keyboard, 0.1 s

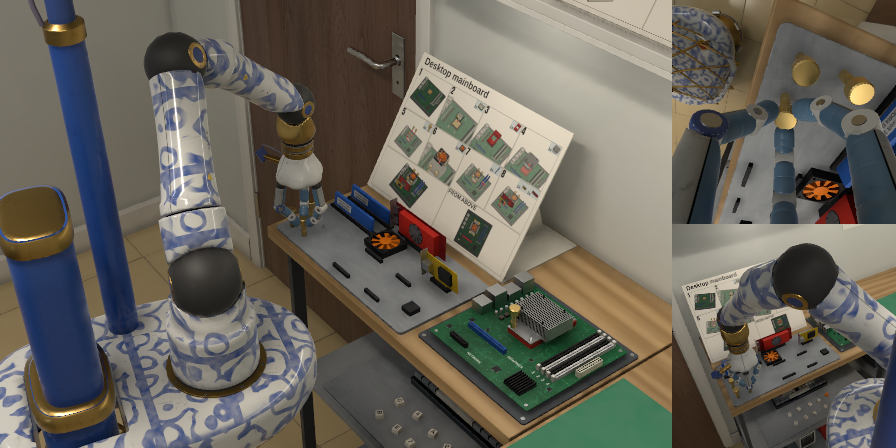R -109 1161 1682, 0 100 1, 91 0 42, 15, tips 0 -14 146, 14 8 146, -13 8 146. Base. Camera 1212, -2 57 82, 100 4 0

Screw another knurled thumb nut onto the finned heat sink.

> r7 x14
